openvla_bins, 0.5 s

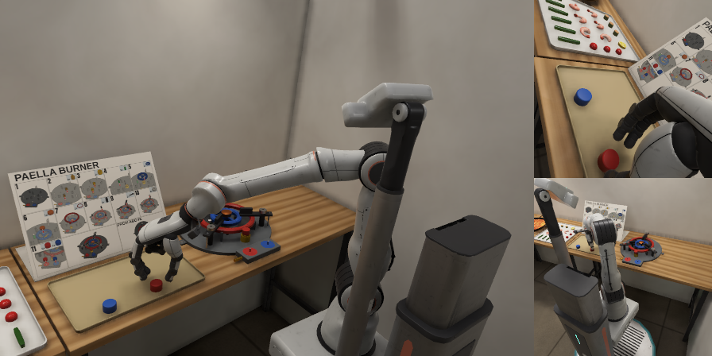R -302 261 1113, -12 91 39, -99 -15 5, 46, tips 21 33 177, 34 100 178, 9 100 178, -14 57 94, -31 56 85. Base. Camera 760, 12 -91 -39

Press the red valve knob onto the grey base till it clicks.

126 143 134 128 128 128 20 128 140 128 128 116 128 128 117 128 128 128 128 128 128 128 128 128 128
